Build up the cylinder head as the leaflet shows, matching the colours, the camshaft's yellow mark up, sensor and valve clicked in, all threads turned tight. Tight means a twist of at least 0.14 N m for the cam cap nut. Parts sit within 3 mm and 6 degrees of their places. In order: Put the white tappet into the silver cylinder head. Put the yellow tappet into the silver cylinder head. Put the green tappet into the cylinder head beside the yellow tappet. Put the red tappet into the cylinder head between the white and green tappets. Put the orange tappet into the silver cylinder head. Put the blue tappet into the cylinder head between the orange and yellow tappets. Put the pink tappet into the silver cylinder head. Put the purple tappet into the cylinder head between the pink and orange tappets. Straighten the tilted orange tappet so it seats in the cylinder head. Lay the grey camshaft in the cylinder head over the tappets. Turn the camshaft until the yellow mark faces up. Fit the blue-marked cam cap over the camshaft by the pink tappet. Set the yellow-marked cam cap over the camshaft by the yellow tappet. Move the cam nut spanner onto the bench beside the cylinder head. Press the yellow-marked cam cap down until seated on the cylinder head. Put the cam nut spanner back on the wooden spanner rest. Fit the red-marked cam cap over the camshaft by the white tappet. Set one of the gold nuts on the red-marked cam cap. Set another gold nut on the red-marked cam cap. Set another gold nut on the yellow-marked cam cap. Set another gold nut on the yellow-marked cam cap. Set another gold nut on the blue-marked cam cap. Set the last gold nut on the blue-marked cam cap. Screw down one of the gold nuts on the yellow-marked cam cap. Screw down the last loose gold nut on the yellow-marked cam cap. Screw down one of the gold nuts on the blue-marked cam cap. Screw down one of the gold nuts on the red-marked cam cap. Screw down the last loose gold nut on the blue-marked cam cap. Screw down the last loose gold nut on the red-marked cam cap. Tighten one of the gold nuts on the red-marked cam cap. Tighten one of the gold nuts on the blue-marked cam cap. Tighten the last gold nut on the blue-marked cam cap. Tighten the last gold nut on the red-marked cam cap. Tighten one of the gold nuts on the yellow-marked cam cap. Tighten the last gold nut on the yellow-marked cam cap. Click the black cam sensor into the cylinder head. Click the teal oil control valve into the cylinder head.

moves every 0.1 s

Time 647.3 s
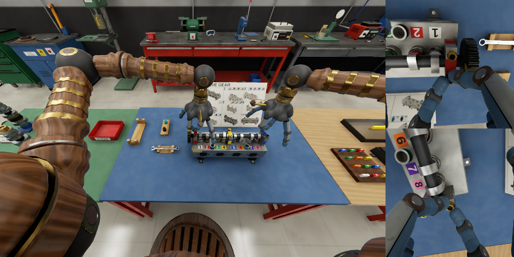C548 R596628367500600500586501551008t500486678i617500677m499514679r384500677e656537285 L505627368492600499430494429000t500510677i619500676m506491675r381500676e407545361 E510548

hold
Rt500505497m500490494 Lt501496497m492505497r501500500
R499498500500497499500t500502499m500496498 L496501502501497500500t500498499i501500500m496502499
R499498499500493499500t500499500m500501500 L496500502501493500500t500501500i502500499m500499500r499500500
R498498499501483500500t500499500 L497500502502483500500t500501500
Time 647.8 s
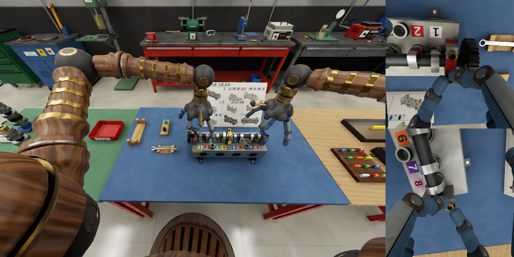C548 R596627367500600500583500555010t500485679i616500677m499515679r385500677e657538285 L504627368492600500433494426000t500511677i618500676m508491675r381500676e406545361 E510548

R499498499501473500500t500499500m500502500e502507501 L497499501503473501500t500502500m498497500e503493499
R500498499500465500500t500498500m501502500 L498499500504463501500t500502500i501500500m497496501
R499499499500460500500t500497500m500503500e501510504 L499499500504456500500t500503500m497496501e503489498
R498499499500458500500m500502500 L499500499504453500500m496496501
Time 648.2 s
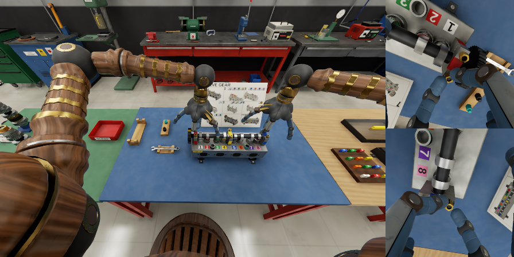C548 R596627367500600500547500589015t500483679i616500677m499517679r385500677e658541284 L504627368491600500479498402006t500514678i619500676m508488675r380500676e407541360 E510548

R499499499500458500500e500509504 L498500499504453500500t500501500
R499499499500458500500i514500493m500501500r486500493 L498500499504453500500
R499499499500458499500i519500489r483500491 L498500499504454500500e503489498
R499499499500457499500i517500490m501501500r483500490 L499500499505454500500
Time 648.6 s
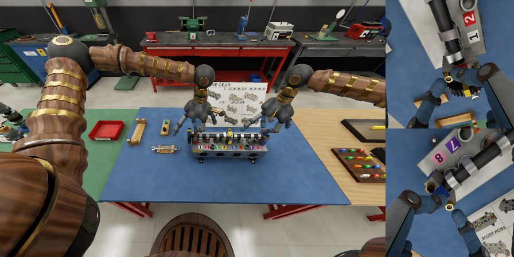C548 R596627367500600500484500599017t500481679i627500672m499518679r374500672e659545284 L504627368491600500548504413011t500516678i619500676m506485676r380500676e409536359 E510548

R499500499500456500500i514500490r485500490e500510504 L499500499505454499500
R499501499500455500500i512500490r487500490 L499500499503465499500
R499500499500455500500i509500492r489500491e500508503 L499499499501483500500m499501500
R498500499500465500500i506500495 Lm501501500
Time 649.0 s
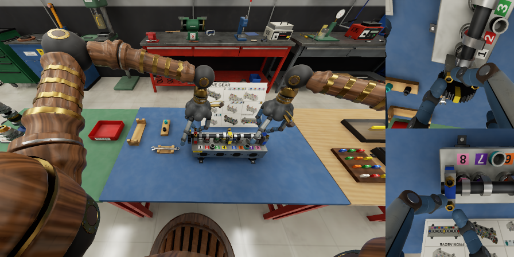C548 R596627367500600500425500566018t500481679i642500660m500519679r358500661e660549284 L504627368491600500584508447011t500516678i619500676m505485676r380500676e409533358 E510548

R498499499500483499500t500499500
Lm501501499
R499499499 Lm501502499
hold
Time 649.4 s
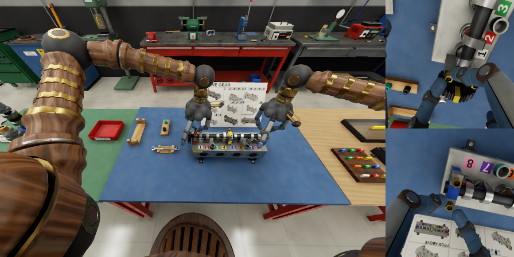C548 R596627367500600500416500554019t500480679i646500658m500519679r355500658e660549284 L504627368491600500584508447010t500516678i619500676m507486675r380500676e409533358 E510548

L499500499
hold
R499500499 L499500499m500501500
L499500499
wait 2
